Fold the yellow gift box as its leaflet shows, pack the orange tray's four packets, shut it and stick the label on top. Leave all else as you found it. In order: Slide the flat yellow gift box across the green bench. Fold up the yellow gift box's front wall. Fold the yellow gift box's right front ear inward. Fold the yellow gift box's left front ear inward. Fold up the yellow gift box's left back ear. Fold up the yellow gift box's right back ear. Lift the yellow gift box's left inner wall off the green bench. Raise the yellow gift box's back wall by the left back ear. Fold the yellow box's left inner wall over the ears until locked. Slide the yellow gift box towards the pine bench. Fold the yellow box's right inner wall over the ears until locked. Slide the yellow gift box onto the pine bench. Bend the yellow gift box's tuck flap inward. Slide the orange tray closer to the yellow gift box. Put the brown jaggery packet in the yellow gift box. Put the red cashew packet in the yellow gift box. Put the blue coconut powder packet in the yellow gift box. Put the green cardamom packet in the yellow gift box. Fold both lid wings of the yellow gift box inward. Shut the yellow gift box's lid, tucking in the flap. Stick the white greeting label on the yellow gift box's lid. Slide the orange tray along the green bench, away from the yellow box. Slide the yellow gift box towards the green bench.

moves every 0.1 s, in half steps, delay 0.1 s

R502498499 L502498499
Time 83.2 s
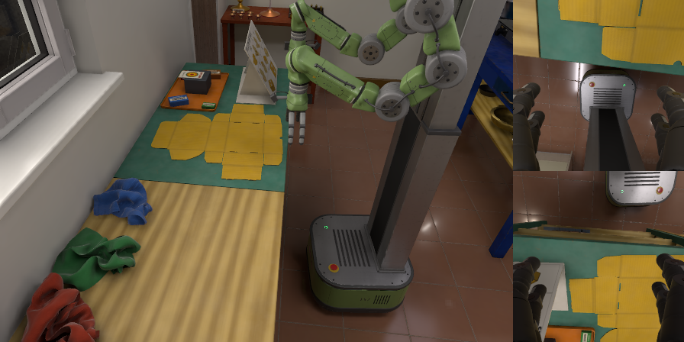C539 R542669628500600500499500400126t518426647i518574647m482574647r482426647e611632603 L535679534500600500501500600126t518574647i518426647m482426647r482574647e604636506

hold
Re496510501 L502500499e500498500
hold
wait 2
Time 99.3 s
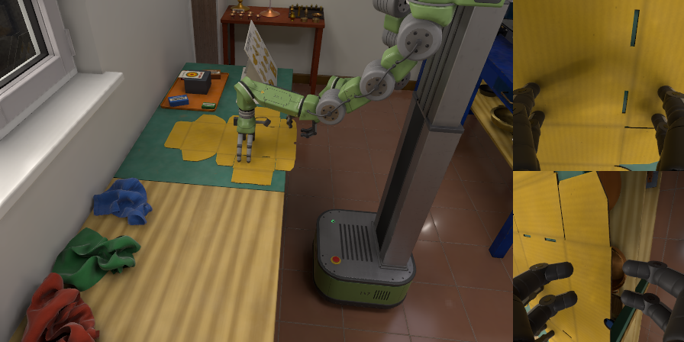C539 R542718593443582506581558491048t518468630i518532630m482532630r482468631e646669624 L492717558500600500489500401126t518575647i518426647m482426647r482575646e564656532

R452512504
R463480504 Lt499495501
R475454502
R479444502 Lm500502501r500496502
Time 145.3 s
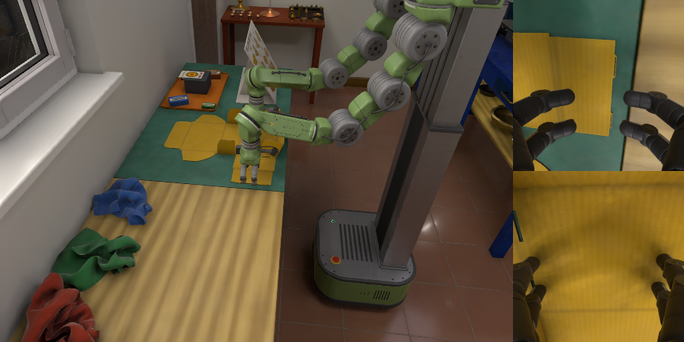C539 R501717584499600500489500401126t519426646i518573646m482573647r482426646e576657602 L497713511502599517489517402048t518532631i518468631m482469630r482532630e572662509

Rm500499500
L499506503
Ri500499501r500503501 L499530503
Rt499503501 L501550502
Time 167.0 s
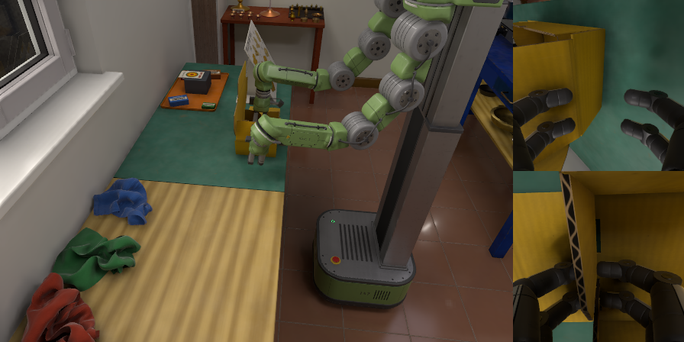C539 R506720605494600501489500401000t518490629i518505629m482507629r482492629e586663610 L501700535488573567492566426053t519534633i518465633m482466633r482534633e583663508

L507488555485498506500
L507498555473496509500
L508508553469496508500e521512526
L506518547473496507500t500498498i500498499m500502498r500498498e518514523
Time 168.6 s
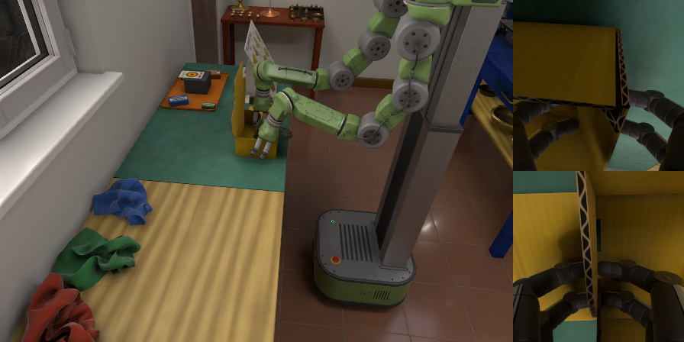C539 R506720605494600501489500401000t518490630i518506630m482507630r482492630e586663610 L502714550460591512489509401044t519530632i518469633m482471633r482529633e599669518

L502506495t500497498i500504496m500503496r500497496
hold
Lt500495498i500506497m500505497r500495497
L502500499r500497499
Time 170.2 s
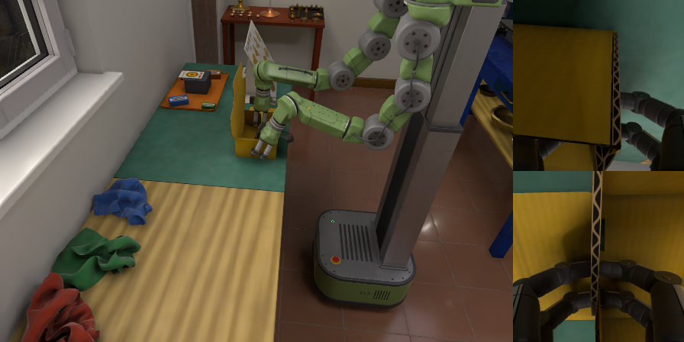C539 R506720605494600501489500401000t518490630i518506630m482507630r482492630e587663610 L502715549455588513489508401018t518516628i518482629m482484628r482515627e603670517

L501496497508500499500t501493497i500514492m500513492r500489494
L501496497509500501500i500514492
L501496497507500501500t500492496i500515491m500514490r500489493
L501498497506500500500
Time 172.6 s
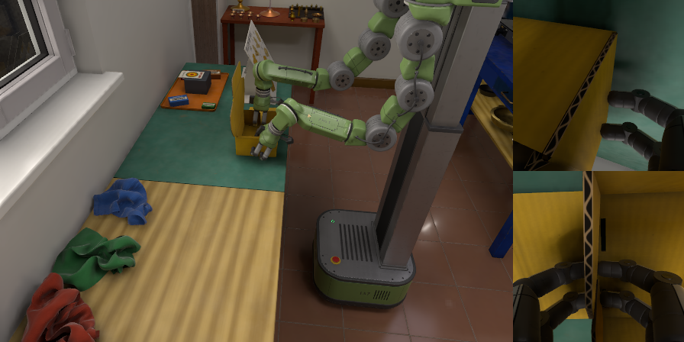C539 R506719605494600501489500401000t518490630i518506630m482507630r482492630e586662610 L502713548457585531488529405013t519516627i518487629m482484628r482510625e604670515

Lm500525479
Lt500488494i500516488m500523482r500489496
R504500500 L501496502496498502500t500494497i500508495m500512492r500495498
R504498500 L502494504484498502500t500501500i500500501m500501500r500499500
L504492505477498503500i500499500m500499500r500501500
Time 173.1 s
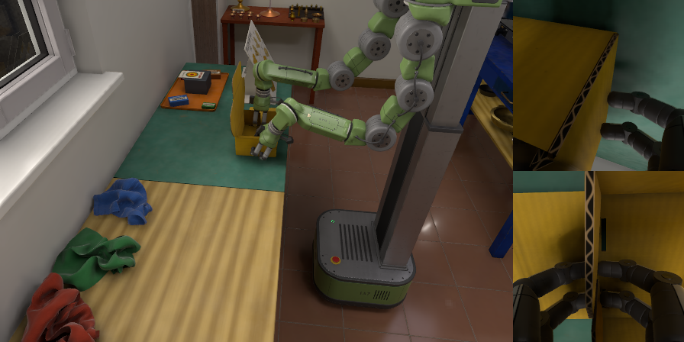C539 R506719605494600501489500401000t518490630i518506630m482507630r482492630e586663610 L502713548456585529488526404013t518516628i518487629m482484629r482510625e604670516

R502498499 L504494505476500503500t500502500i500498500m500498500
L504496505474500504500t500503500i500498499m500498500r500501499
L503498503476500503500t500504500i500497499m500496500r500502499
L503510503483500500500t500505501i500493500m500495501r500508501
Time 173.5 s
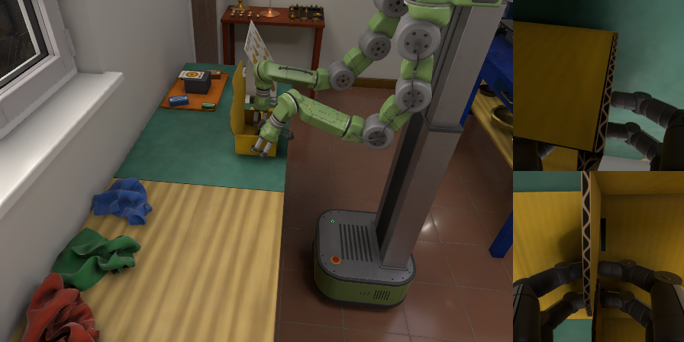C539 R506719605495600501489500401000t518490630i518506630m482507630r482492630e587663610 L502712549454588512489508401019t518518628i518483630m482482629r482514627e603669517

L502522504t500504502i500493500m500495501r500510503
L503520503498500501500t500503502i500493501r500511504
L503510501m500498501
Lr500501502
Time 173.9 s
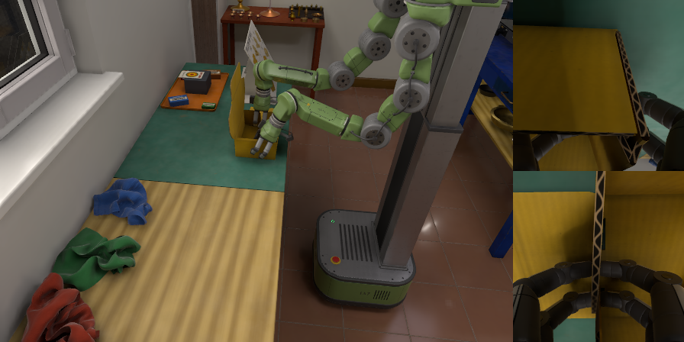C539 R506719605494600501489500401000t518490630i518506630m482507630r482492630e587663610 L502715549453588505489500401032t518523630i518475630m482477630r482523629e602670518

Lr500498500
hold
Li500501500
R503498501 L502498499
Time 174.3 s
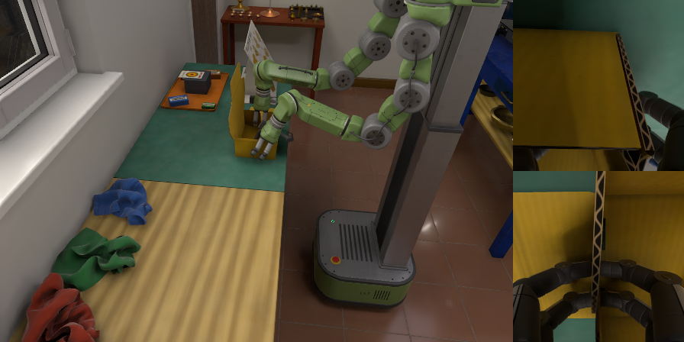C539 R506719605494600501489500401000t518490630i518506630m482507630r482492630e587663610 L502716549453588505489500401035t518524630i518473630m482476630r482524631e602670518

R504496500 L504498498i500502500
L504498498
Li500503500
R503498501 Li500504500
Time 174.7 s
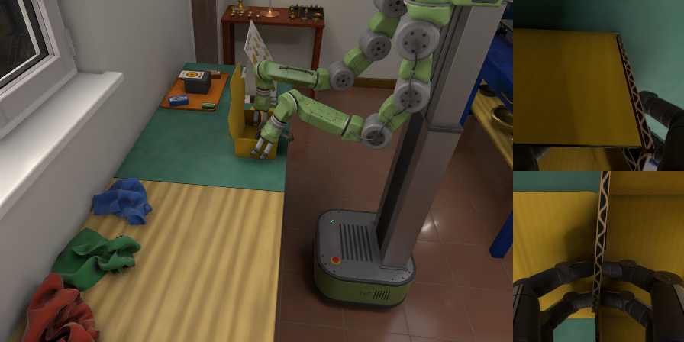C539 R506719605495600501489500401000t518490630i518506630m482507630r482492630e587663610 L502715549453588505489500401034t518524630i518473631m482476630r482524631e603670518

hold
Li500504500
Li500502500m500501500r500499500
L502498499502500499500i500503499
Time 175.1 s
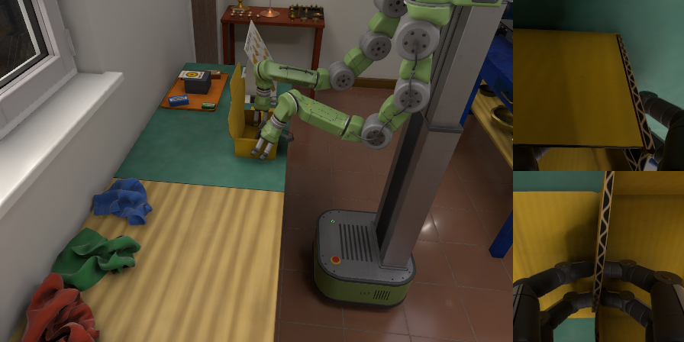C539 R507719605494600501489500401000t518490630i518506630m482507630r482492630e587663610 L502715549453588505489500401032t518524630i518476631m482476630r482524631e603670518

L501496497506500500500t500495498i500509495m500509496r500491496
L501496497508500499500t500490495i500517491m500516492r500484492
L502496495508500499500t500484492i500525485m500524486r500476486
L503498497508500499500t500485492i500523486m500521487r500478487
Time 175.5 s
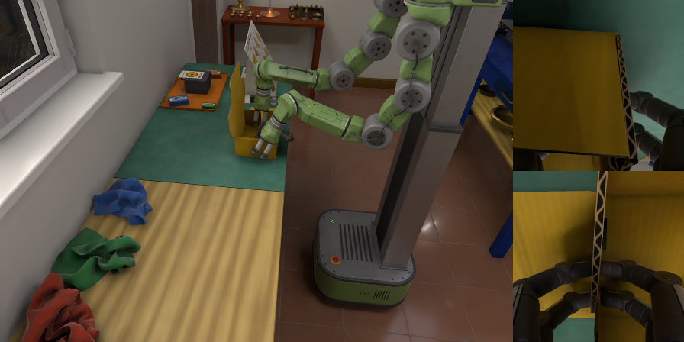C539 R507719605495600501489500401000t518490630i518506630m482507630r482492630e587663610 L502715549454588509489504401017t518517627i518484627m482486626r482516627e603670517

L501498497509500501500t500489495i500517490m500518489r500482490
L499496498509500501500t500491497r500484492
L501496497506500500500m500518488
L501494497508498499500m500519487
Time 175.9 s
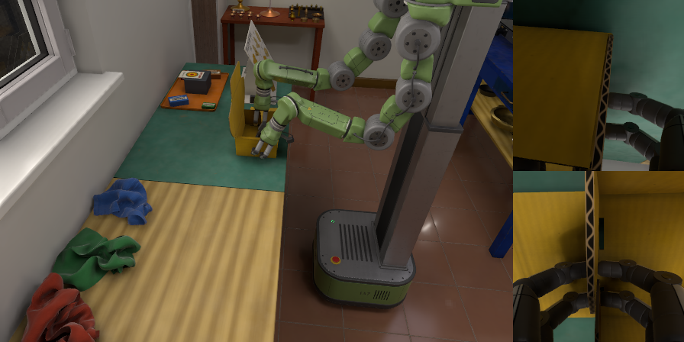C539 R506719605495600501489500401000t518490630i518506630m482507630r482492630e587663610 L502715549455588514488510401010t518513626i518488627m482487627r482512626e604670517

L501496497508498499500i500516489m500519486
L499496498509500501500
L499496498509500501500m500520485
L501496497511498500500
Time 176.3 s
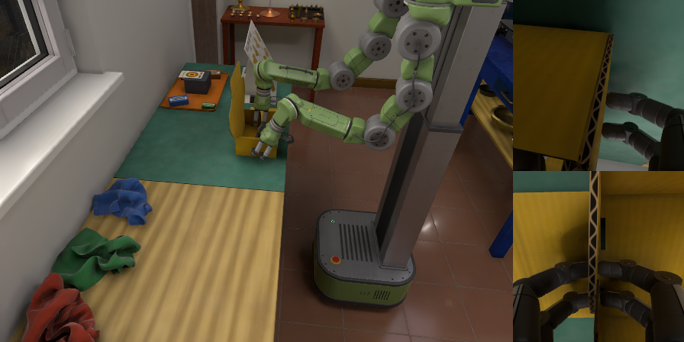C539 R506719605495600501489500401000t518490630i518506630m482507630r482492630e587663610 L502715548455587518488514402009t518513626i518488627m482487627r482511626e604670516

L501496497511498500500
L502494499511498500500e499506498
L502494499510496498500m500520483r500487492
L500494500510496498500
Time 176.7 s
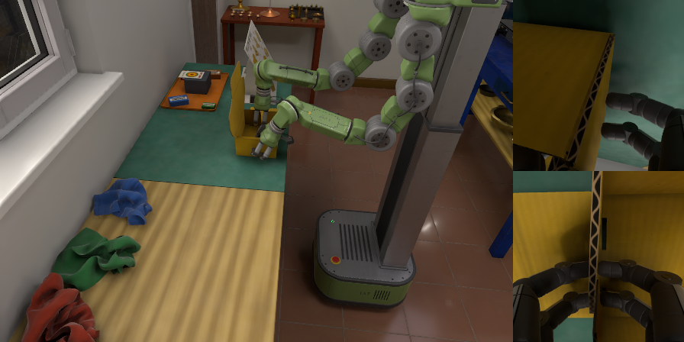C539 R507719605494600501489500401000t518490630i518506630m482507630r482492630e587663610 L502714548456587523488520403009t518514626i518489628m482486628r482511626e605670516

L500492500513498499500
hold
Lm500521482r500488493
hold
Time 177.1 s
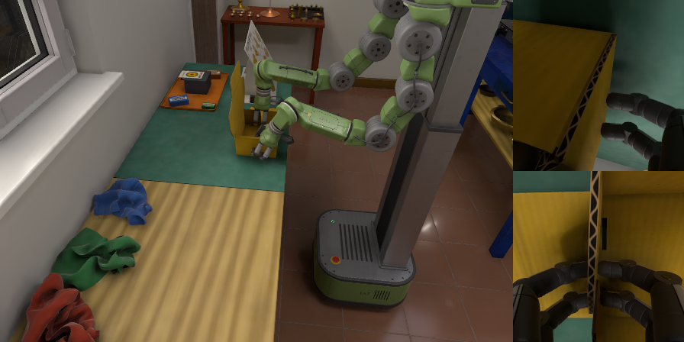C539 R506718605494600501489500401000t518490630i518506630m482507630r482492630e587663610 L502714548457586527488524404010t518514626i518489628m482486628r482510626e604671516

hold
Re500490500 L500506500490496502500t501493498i500513490m500519483r500490495e501490502
L501516502476496503500t501497501i500507494m500515487r500495499
L503520501469498504500t500501502i500502497m500510491r500500501
L504522500471498503500t500502502i500498500m500506494r500502502
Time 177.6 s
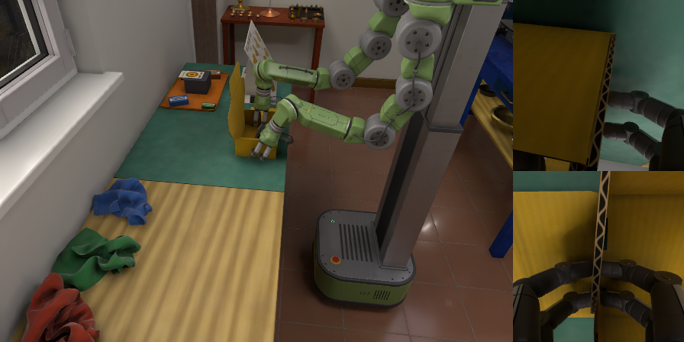C539 R507719605495600501489500401000t518490630i518506630m482507630r482492630e587662610 L502716548455588515488511401010t519515628i518489627m482488626r482513627e604669516

L504522498484498502500t500503502i500496502m500502498r500502502
L505526496494500500500t500503502i500495503m500499501r500502502
L505528496t500503501i500497501m500496504r500502501
L507534495t500494498i500505499m500502504r500493498
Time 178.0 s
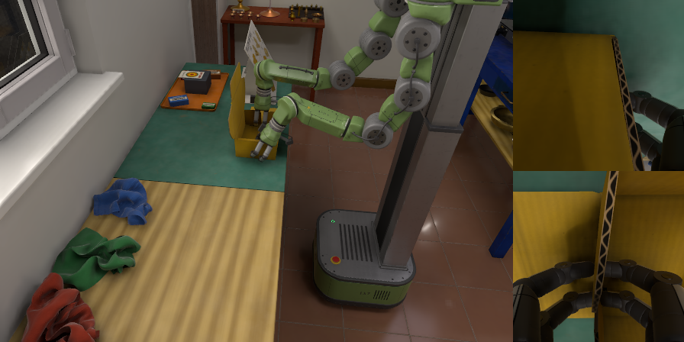C539 R507719606494600501489500401000t518490630i518506630m482507630r482492630e587662610 L502718548453588505489499401017t519518630i518485628m482488624r482516629e603669517

L507542495t500494498i500505499m500503503r500493498
L506546493t500495499m500503502r500494499
R497502499 L497502499500500500500i500502500
R497502499
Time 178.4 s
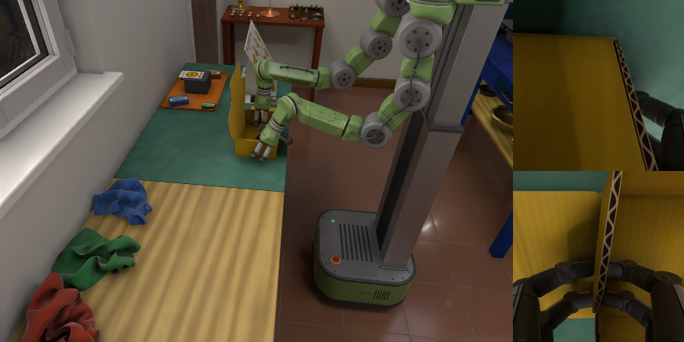C539 R507718605494600501489500401000t518490630i518506630m482507630r482492630e587662610 L502719548455589502490498401011t519515629i518489628m482489628r482515629e601669518

Rt500501499r500505496 L496502502
Lt500496499i500503500m500503499r500495498
hold
hold
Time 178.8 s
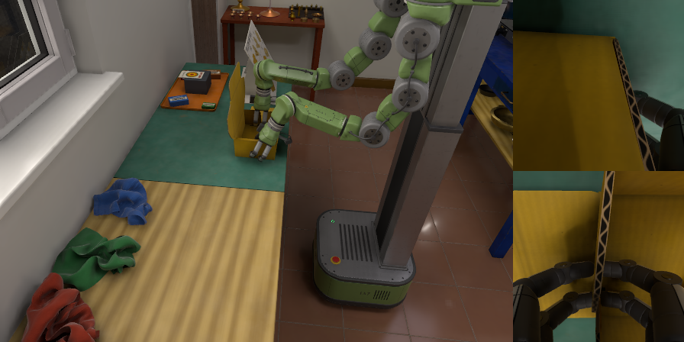C539 R507719605494600501489500401000t518490630i518506630m482507630r482492630e587662610 L501718548455589502490498400009t519514630i518490628m482489628r482514629e601669518

Li500501499
hold
Rt500502499i500496498m500495497 L506514498505504502500
R502502499r500506497 L507532497509506505500m500501500
L509542496
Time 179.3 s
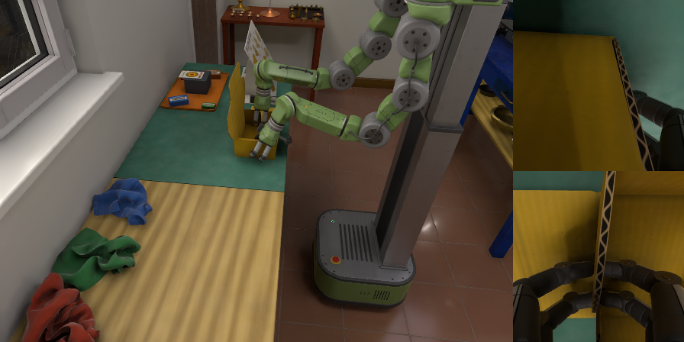C539 R506718605494600501489500401000t518490630i518506630m482507630r482492630e587662610 L501719548454589503490498401008t519514630i518490628m482490628r482513629e601669518

L511542495
R498506501499500498500
hold
hold
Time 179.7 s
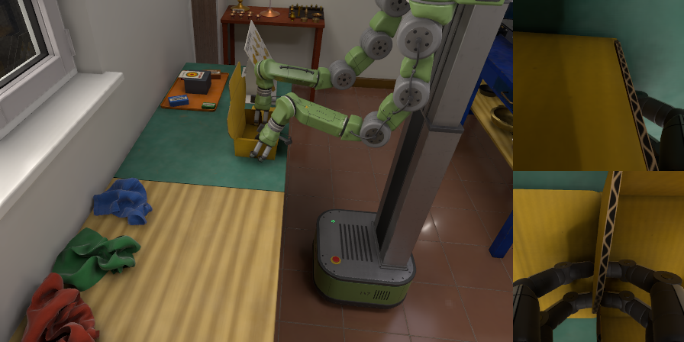C539 R507718606494600501489500401000t518490630i518505630m482507629r482492630e587662610 L501719548454589503490498401008t519515630i518491627m482490628r482514629e600669518

hold
L509546494509506505500t500497499i500499501r500496499
L509550494m500500501
Lt500498500r500497500
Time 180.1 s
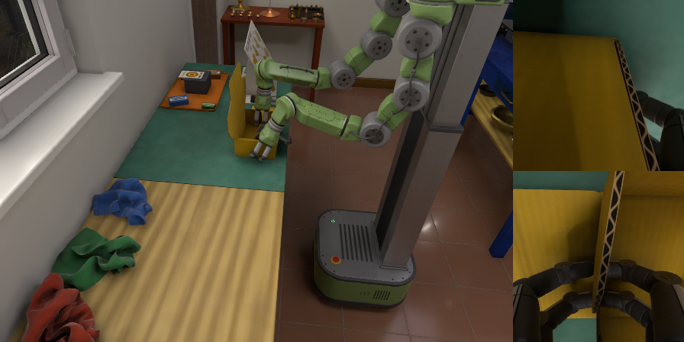C539 R507718606494600500489500401000t518490630i518505630m482507629r482492630e587662610 L501719548454589503490498400008t519515629i518491627m482490628r482514629e600669518

Li500498502m500499500
hold
Lr500497500
Lt500498500r500498500
R497506497 L509548496t500499500i500499500r500499500
R497510497 L510546498t500501500r500501500
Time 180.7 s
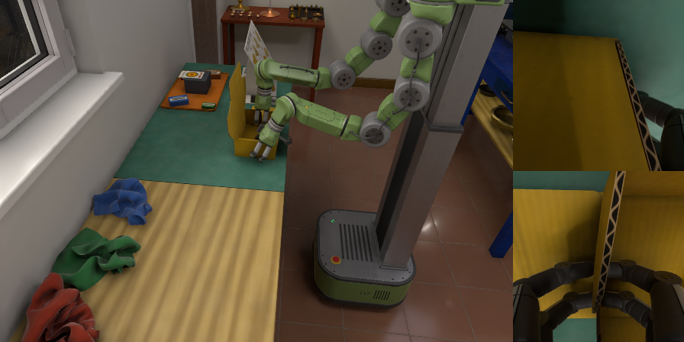C539 R507718606494600500489500401000t518490630i518505630m482507629r482492630e587662610 L501719548454589503490499400008t519515629i518491627m482489629r482514629e600669518

L510544498t500501500i500498500m500499500
L509542496t500501500i500497501m500498501r500501500
L509538496t500502500i500496501m500497500r500501500
L510536498t500505501i500491502m500492501r500505500
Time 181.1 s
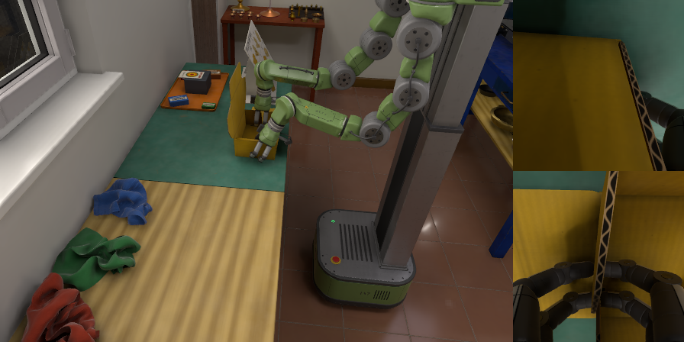C539 R507719605495600500489500401000t518490630i518505630m482507629r482492629e587662610 L501719549455589504490499401011t518518629i518491626m482489629r482517630e600669519

L510530498t500508502i500485504m500489501r500508500
L510520498t500508503i500483506r500509501
L507508497t500508503i500482506m500494501r500505501
L507494497i500484506r500500501
